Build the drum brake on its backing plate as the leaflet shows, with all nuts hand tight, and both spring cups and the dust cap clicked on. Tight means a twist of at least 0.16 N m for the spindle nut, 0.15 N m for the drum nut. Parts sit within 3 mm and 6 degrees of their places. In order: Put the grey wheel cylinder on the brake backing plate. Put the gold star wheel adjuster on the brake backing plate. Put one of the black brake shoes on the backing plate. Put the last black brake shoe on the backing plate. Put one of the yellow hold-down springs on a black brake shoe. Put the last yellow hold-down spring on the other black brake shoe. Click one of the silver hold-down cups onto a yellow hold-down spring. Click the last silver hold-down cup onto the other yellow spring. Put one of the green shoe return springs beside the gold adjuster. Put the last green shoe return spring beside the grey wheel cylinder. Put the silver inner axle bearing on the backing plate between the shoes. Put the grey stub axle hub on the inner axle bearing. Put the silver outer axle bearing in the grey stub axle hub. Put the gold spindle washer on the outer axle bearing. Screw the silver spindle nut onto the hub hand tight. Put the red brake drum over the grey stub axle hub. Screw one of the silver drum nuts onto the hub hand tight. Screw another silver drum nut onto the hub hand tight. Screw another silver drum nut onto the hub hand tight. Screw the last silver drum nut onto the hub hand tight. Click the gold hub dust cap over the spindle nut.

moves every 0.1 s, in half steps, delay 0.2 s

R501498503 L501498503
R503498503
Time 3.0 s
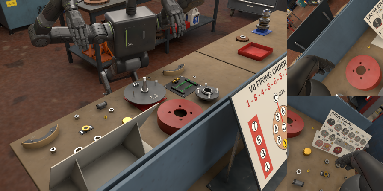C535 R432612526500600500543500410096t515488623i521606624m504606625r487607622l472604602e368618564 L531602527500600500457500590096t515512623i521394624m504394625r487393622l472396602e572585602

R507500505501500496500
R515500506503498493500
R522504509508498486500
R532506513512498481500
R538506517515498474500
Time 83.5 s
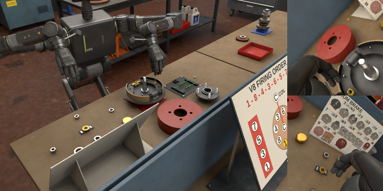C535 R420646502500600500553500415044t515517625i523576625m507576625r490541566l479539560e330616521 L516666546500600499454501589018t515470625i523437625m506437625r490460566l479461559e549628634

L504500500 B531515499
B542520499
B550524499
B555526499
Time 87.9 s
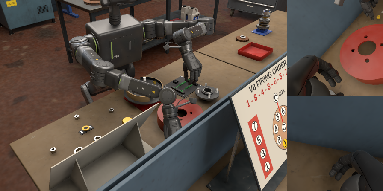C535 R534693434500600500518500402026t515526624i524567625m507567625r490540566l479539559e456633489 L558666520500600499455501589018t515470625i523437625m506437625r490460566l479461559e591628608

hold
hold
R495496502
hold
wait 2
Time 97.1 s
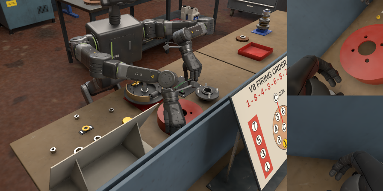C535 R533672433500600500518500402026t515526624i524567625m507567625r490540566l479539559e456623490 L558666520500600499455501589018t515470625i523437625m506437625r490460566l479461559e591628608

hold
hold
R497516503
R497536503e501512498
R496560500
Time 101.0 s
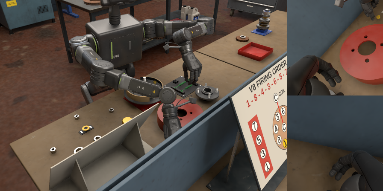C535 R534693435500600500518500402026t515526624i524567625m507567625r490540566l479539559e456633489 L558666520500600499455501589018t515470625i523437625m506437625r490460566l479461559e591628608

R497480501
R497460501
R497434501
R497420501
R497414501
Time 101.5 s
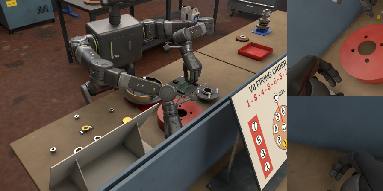C535 R534689435500600500518500402026t515526624i524567625m507567625r490540566l479539559e455631489 L558666520500600499455501589018t515470625i523437625m506437625r490460566l479461559e591628608

R497418501
R497434501e505466509
R497452501
R496474500
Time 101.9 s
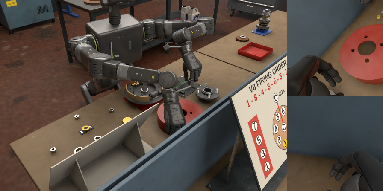C535 R534673435500600500518500402026t515526624i524567625m507567625r490540566l479539559e455624489 L558666520500600499455501589018t515470625i523437625m506437625r490460566l479461559e591628608

R497488501
hold
R497498501
hold
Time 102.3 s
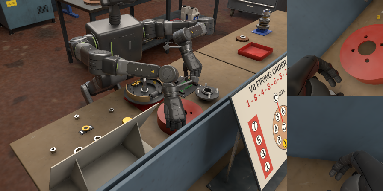C535 R534668435500600500518500402026t515526624i524567625m507567625r490540566l479539559e455621490 L558666520500600499455501589018t515470625i523437625m506437625r490460566l479461559e591628608

R496508500
R496524499
R497548497
R497568497500502500500
R495578496
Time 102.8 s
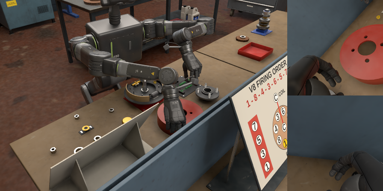C535 R534672434500600500518500402026t515526624i524567625m507567625r490540566l479539559e455622490 L558666520500600499455501589018t515470625i523437625m506437625r490460566l479461559e591628608

R495582496
R495570496
R496554499e507526503
R498532499
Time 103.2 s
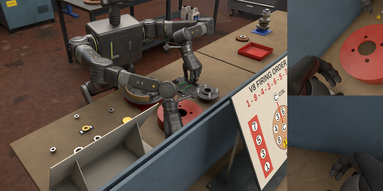C535 R533688433500600500517500402026t515526624i524567625m507567625r490540566l479539559e456630489 L558666520500600499455501589018t515470625i523437625m506437625r490460566l479461559e591628608

hold
R497502501
hold
hold
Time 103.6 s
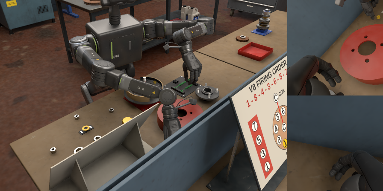C535 R533694433500600500517500402026t515526624i524567625m507567625r490540566l479539559e457633490 L558666520500600499455501589018t515470625i523437625m506437625r490460566l479461559e591628608

R497480501
R497458501
R497432501
R497420501
R497416501
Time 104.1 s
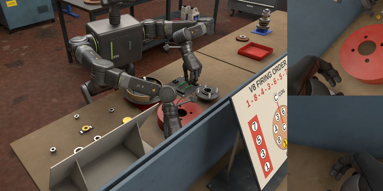C535 R533689433500600500517500402026t515526624i524567625m507567625r490540566l479539559e456632489 L558666520500600499455501589018t515470625i523437625m506437625r490460566l479461559e591628608

R497418501
R497432501e503466510
R497452501
R496474500
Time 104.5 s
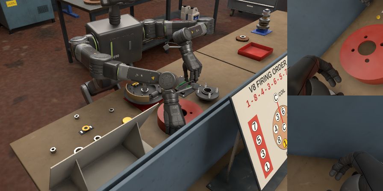C535 R533673433500600500517500402026t515526624i524567625m507567625r490540566l479539559e456625490 L558666520500600499455501589018t515470625i523437625m506437625r490460566l479461559e591628608

hold
hold
hold
R499514504
R498534506
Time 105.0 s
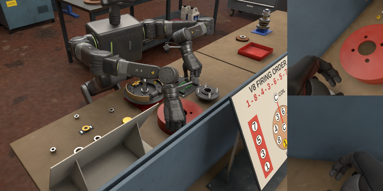C535 R533669433500600500517500402026t515526624i524567625m507567625r490540566l479539559e456621491 L558666520500600499455501589018t515470625i523437625m506437625r490460566l479461559e591628608

R497560507501500498500
R497574507
R499582508
R499578508500498500500e503536499
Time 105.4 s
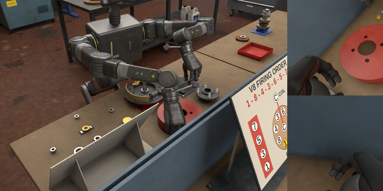C535 R533675434500600500517500402026t515526624i524567625m507567625r490540566l479539559e455624490 L558666520500600499455501589018t515470625i523437625m506437625r490460566l479461559e591628608

R498562506e506526500
R499544504
R499522502
R497506501
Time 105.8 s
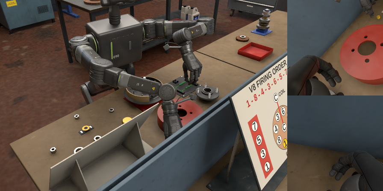C535 R534690435500600500518500402026t515526624i524567625m507567625r490540566l479539559e455631489 L558666520500600499455501589018t515470625i523437625m506437625r490460566l479461559e591628608

hold
hold
hold
R497478501
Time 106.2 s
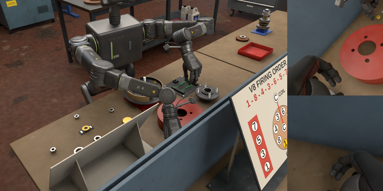C535 R534694435500600500518500402026t515526624i524567625m507567625r490540566l479539559e455633489 L558666520500600499455501589018t515470625i523437625m506437625r490460566l479461559e591628608

R497458501
R497434501
R497422501
R497414501
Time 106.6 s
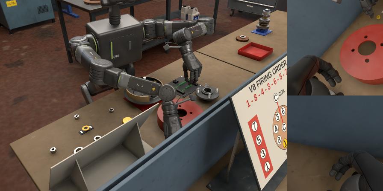C535 R534689435500600500518500402026t515526624i524567625m507567625r490540566l479539559e455631489 L558666520500600499455501589018t515470625i523437625m506437625r490460566l479461559e591628608

R497418501
R497434501
R497452501
R497474501
